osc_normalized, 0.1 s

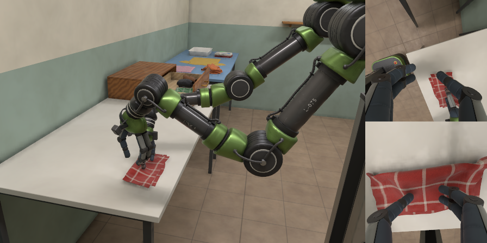R 685 -17 34, 0 0 -100, 0 -100 0, 49, tips 0 -34 145, 12 33 147, -12 33 147. L 638 222 187, 1 0 -100, 92 -39 1, 41, tips 0 30 146, 12 -29 147, -12 -28 147. Base. Camera 311 1011 642, 20 -91 -37, -97 -23 3

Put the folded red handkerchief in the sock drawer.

[0.001, -0.003, -0.019, 0.000, 0.000, 0.000, 0.22, 0.000, 0.000, 0.000, 0.000, 0.000, 0.000, 0.000, 0.000, 0.000, 0.000, 0.000, 0.000, 0.000, 0.000, 0.000, 0.35, 0.000, 0.000, 0.000, 0.000, 0.000, 0.000, 0.000, 0.000, 0.000, 0.000, 0.000, 0.000]
